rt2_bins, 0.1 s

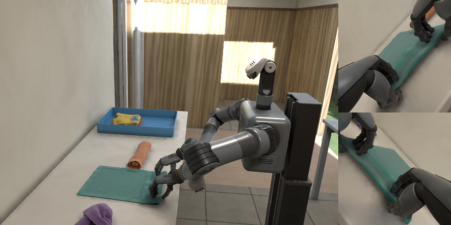R 485 -99 820, 22 0 -97, 94 27 22, 24, tips 17 29 122, 25 68 124, 6 69 124, -14 68 121. L 481 72 820, 22 0 -98, -94 27 -21, 23, tips 17 -29 123, 25 -68 124, 6 -69 124, -14 -68 121. Base. Camera 332 1263 1605, 9 -95 -30, -99 -11 3

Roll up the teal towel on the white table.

0 129 128 128 128 125 128 255 129 133 125 128 124 127 128 126 127 128 127 128 129 128 128 128 125 128 255 129 123 125 128 132 126 128 130 127 127 129 128 128 128 128
